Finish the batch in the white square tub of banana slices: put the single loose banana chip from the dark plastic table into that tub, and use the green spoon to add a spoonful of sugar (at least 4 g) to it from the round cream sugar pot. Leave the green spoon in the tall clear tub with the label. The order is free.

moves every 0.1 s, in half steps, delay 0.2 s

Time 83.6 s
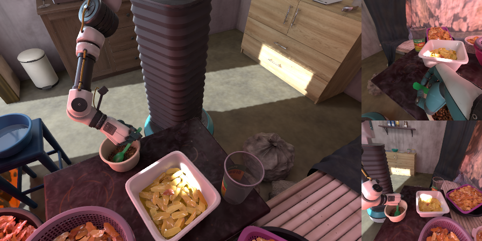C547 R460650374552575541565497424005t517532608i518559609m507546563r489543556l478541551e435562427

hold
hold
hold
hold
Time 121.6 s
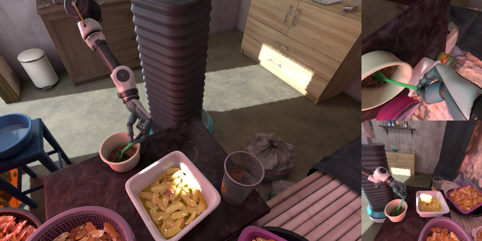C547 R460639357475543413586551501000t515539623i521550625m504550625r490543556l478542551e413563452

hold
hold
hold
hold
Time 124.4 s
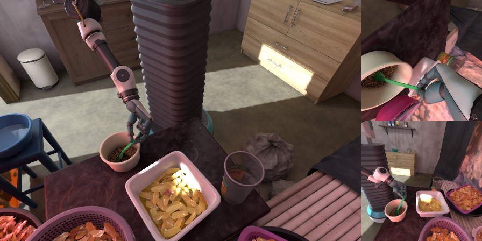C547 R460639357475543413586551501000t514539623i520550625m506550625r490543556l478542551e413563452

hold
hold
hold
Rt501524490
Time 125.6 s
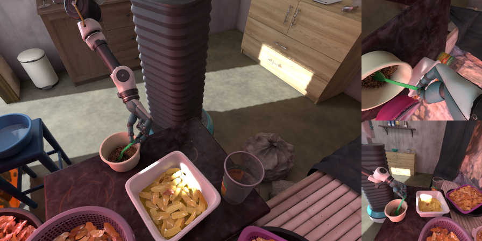C547 R460639357475543413586551501000t514539624i520550625m506550625r490543556l478542551e413563452

hold
hold
hold
hold
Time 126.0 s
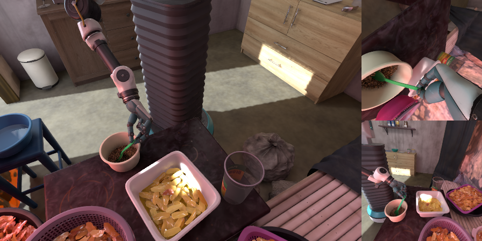C547 R460639357475543413586551501000t514539624i520550625m506550625r490543556l478542551e413563452

hold
Rt500523490m498484490
hold
hold
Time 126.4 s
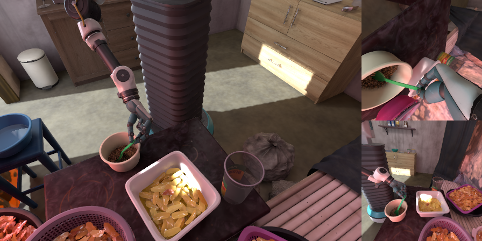C547 R460639357475543413586551501000t514539624i520550625m506550625r490543556l478542551e413563452

hold
hold
hold
hold
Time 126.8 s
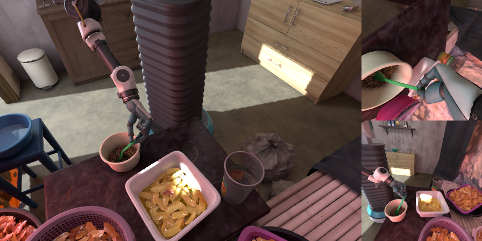C547 R460639357475543413586551501000t514539624i520550625m507550625r490543556l478542551e413563452

hold
hold
hold
hold
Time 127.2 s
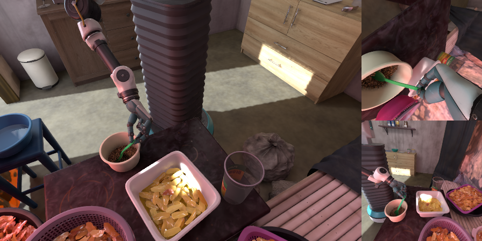C547 R460639357475543413586551501000t514539624i520550625m507550625r490543556l478542551e413563452

hold
hold
hold
hold
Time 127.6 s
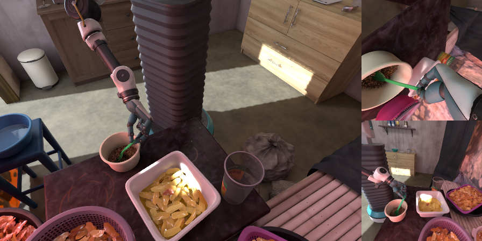C547 R460639357475543413586551501000t514539624i520550625m507550625r490543556l478542551e413563452

hold
hold
hold
hold
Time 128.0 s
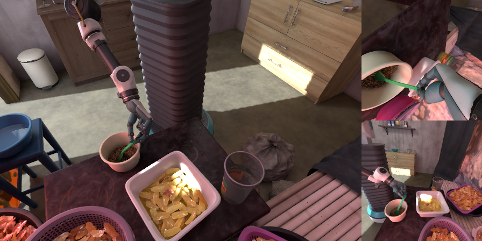C547 R460639357475543413586551501000t514539624i520550625m507550625r490543556l478542551e413563452

Rt499523490m498483489
hold
hold
hold
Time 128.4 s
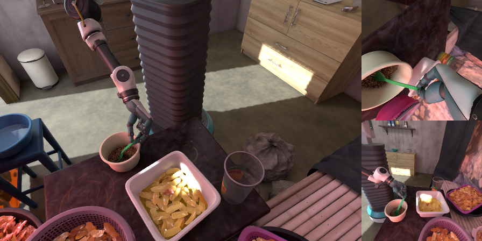C547 R460639357475543413586551501000t513539624i520550625m506550625r490543556l478542551e413563452

hold
hold
hold
hold
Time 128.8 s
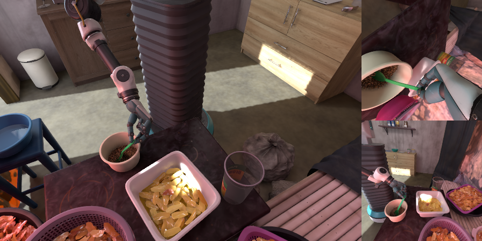C547 R460639357475543413586551501000t513539624i520550625m506550625r490543556l478542551e413563452

hold
hold
hold
R502502502500498506500
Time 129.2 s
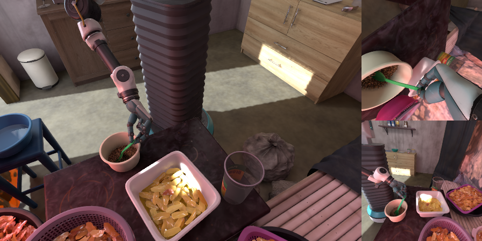C547 R460639357475543413586551501000t513539624i520550625m506550625r490543556l478542551e413563452

R502510504501496514500
R504516506501494518500m499484490
R505516508501494518500
R507516508501494518500
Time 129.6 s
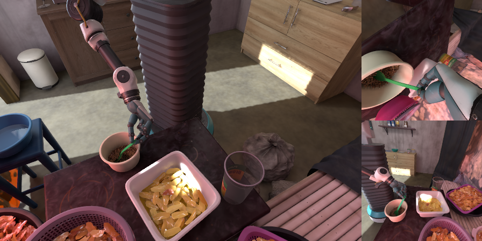C547 R460641357474542413583556503000t513539624i520550625m506550625r490543556l478542551e414565453

R509514509499496518500
R510514507499496516500
R513512509499496516500
R512512507497496516500
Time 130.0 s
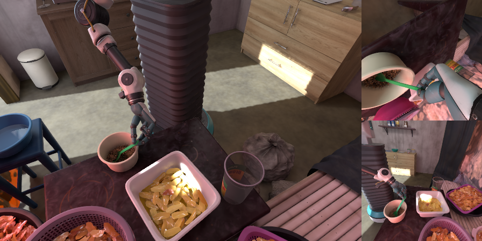C547 R462644359473539412575566506000t513539624i520550625m505550625r490543556l478542551e418570455

R514510507497496518500
R516508505499496522500
R518506503502498526500
R518504501502498526500
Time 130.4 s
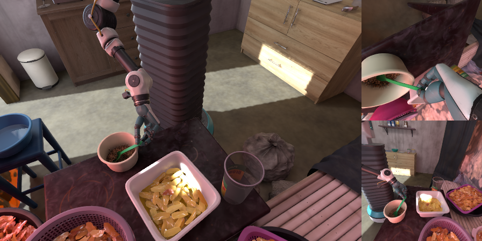C547 R464647360471534411566575507000t513539624i520550625m505550625r490543556l478542551e423575458

R518504501502498526500t499523490i500487494m499486491
R516502501500498526500
R514502501500498526500
R512502503500498526500i498493497m498485490
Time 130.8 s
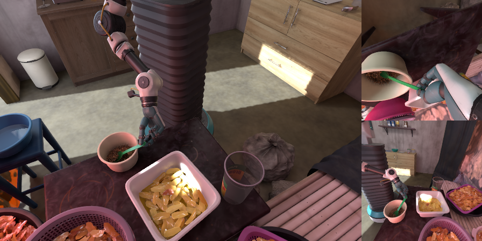C547 R467648360467530411552585509000t514538624i522550625m506549624r490543556l478542551e431581460

R512504503500496526500i498495498
R510504503500496528500
R510504505500496528500i498492496
R510502505500496526500
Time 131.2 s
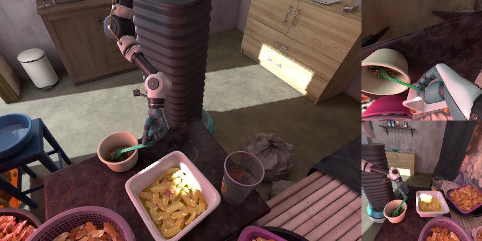C547 R469649361464523410535593509000t514538624i524550625m506549624r490543556l478542551e439585461

R510502507500496526500
R514498507500494526500
R518494507500494524500t499524490i497493498
R518490507497494522500
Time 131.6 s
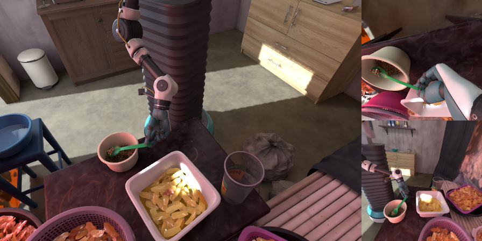C547 R470650362463516409517598510000t514538624i524550625m506549624r490543556l478542551e447588462

R518488507497496520500i497492497
R512492505i497490495m499486491
hold
hold
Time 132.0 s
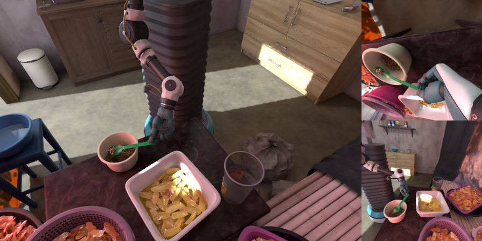C547 R474648363464510407502600510000t514538624i523551626m506549624r490543556l478542551e453590463

R502496502500500500500i498489495m500488492
hold
hold
Rt500524489i497491496
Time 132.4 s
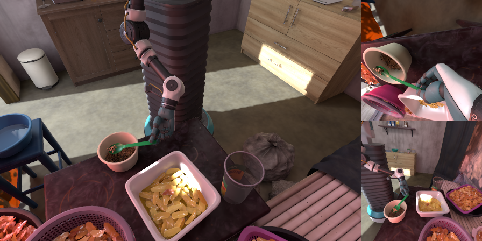C547 R474648363464509407501600510000t514538624i524550625m505549624r490543556l478542551e454590463

hold
R502498500
hold
Rt500523490i497489496m500487493
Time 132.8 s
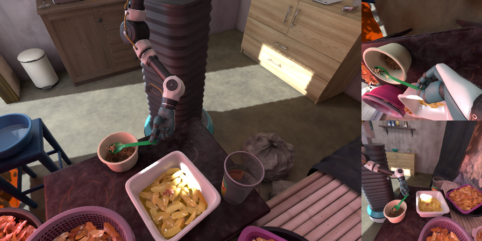C547 R474648363464510407501600510000t514539624i524551625m505550624r490543556l478542551e454590464

hold
hold
hold
hold
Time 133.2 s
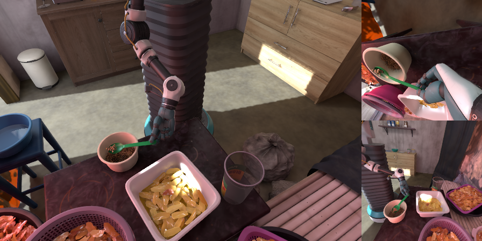C547 R474648363464509407501600510000t514539624i523551626m506550625r490543556l478542551e454590463

hold
hold
R506488500499496508500
R512480497495490516500
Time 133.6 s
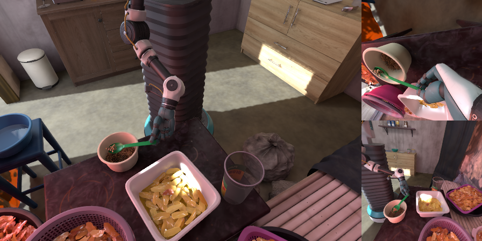C547 R474648363464510407501600510000t514539624i523550626m506550625r490543556l478542551e454590463

R522472495493488522500i497488495m499487492
R527470490493486522500
R541470485495486518500
R555474480497484512500m498486491
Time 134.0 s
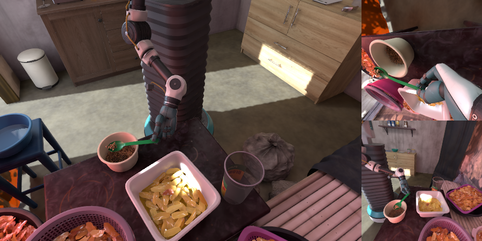C547 R477644362469503405490599506000t514538624i523550626m506550625r490543556l478542551e456591464

R568474474496484506500
R574478469498484502500
R576482467500484500500
R578486463500482498500
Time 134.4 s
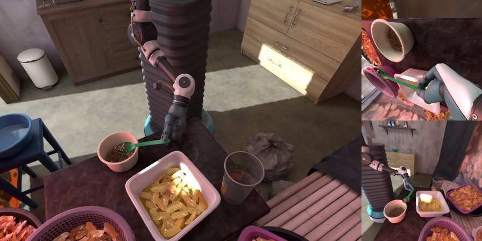C547 R489639357480498402482598502000t514538624i523550625m507549624r490543556l478542551e462591462

R574490459500480498500
R569494455502478498500
R561494456501482490500
R551492459501488482500
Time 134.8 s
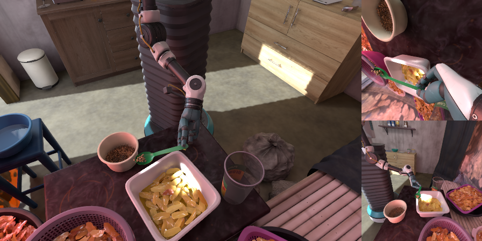C547 R505637349492499400483599500000t514538624i523550625m507549624r490543556l478542551e472590457

R536490464500494472500t501524489
R524488470502498466500
R514486475502502464500
R509484479502506464500
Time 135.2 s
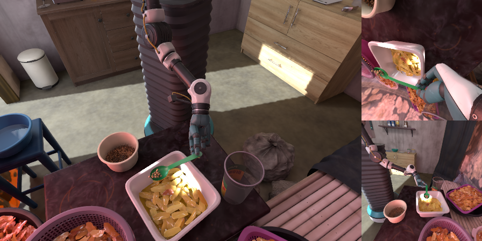C547 R514637340500500400497600500000t514538624i523550625m507549624r490543556l478542551e478588451

R505484484502508462500
R501484484502508462500
R497482484504508464500
R495482486504508466500
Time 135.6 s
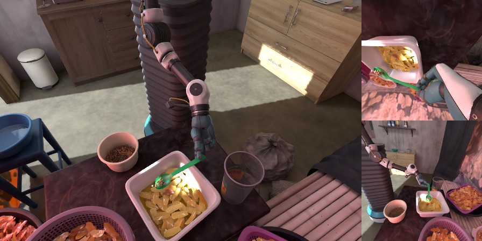C547 R516634336495501400523597500000t514538624i523550625m507549624r490543556l478542551e477586448

R491478487504510464500
R489480489504512464500
R487478487504512466500
R485478489504512466500
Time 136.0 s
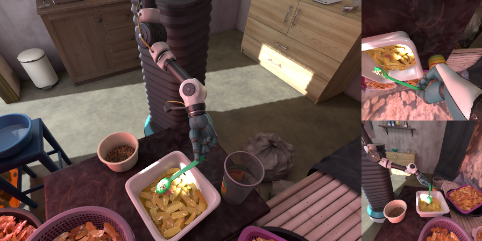C547 R514631332490506401547588500000t514538624i523550625m507549624r490543556l478542551e473586446

R483476489504510464500
R481476489504510464500
R479476487506512466500
R477476487506512466500
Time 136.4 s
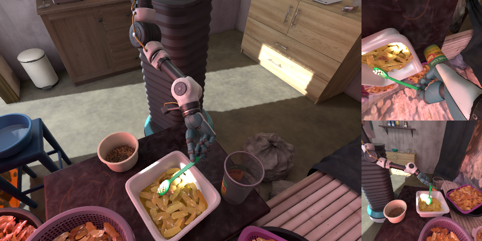C547 R511628330484512402567574498000t514538624i523550625m507549624r490543556l478542551e468585444

R473476488508512465500
R471478488508510465500t502524490i497488494m498487492
R471476486508510465500
R471476488508510467500
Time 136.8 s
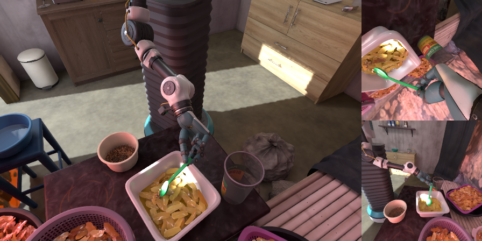C547 R506624327480522404583556495000t514538624i523550625m507549624r490543556l478542551e461583442

R475480490506510474500
R484484493505508480500
R492492499
hold
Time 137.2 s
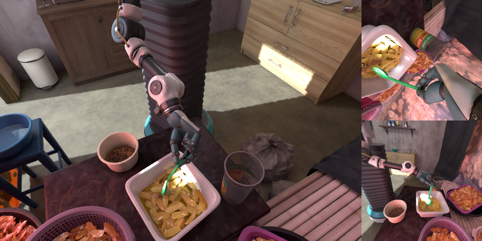C547 R500621324479530407592537492000t514538624i523550625m506549624r490543556l478542551e453580439

R500496502500500500500
hold
hold
hold
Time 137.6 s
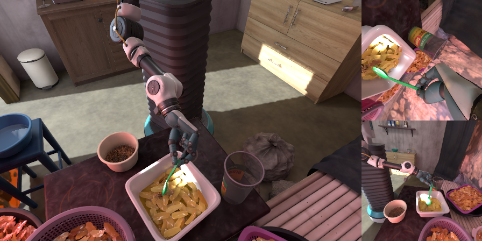C547 R500620324479532408593534491000t514538624i523550625m506549624r490543556l478542551e452579439

hold
hold
hold
hold
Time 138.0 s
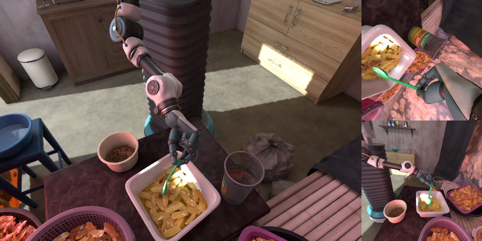C547 R500620324479532408593534491000t514538624i523550625m506549624r490543556l478542551e452579439

hold
hold
hold
hold
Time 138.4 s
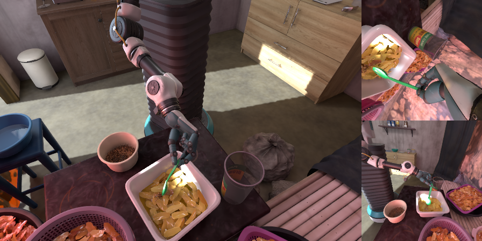C547 R500620324479532408593534491000t514538624i523550625m506549624r490543556l478542551e452579439

Rm499488493
hold
hold
Rm501491495
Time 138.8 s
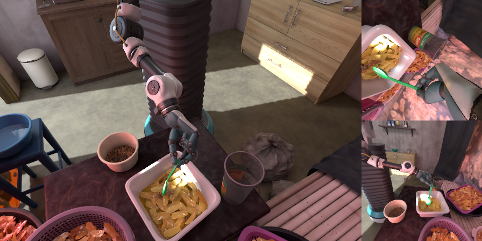C547 R500620324479532408593534491000t514538624i523550625m505549624r490543556l478542551e452579439

hold
hold
Rm498487492
Rm498485491
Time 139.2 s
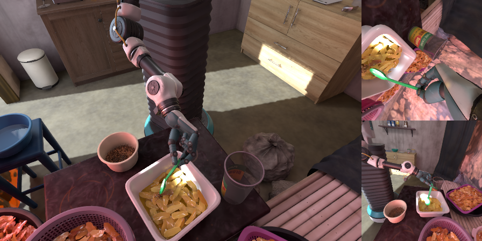C547 R500620324479532408593534491000t514538624i523550625m507550625r490543556l478542551e452579439

hold
hold
Rt503524490m499489494
hold
